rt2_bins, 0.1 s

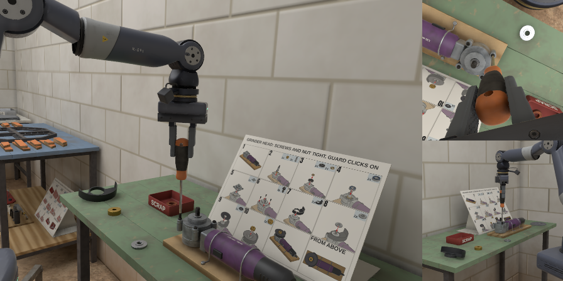R 529 114 248, 1 0 -100, -92 40 -1, 31. Camera 348 -617 411, 32 93 -17, 95 -32 6

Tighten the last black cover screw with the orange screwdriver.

0 128 129 128 129 128 83 255
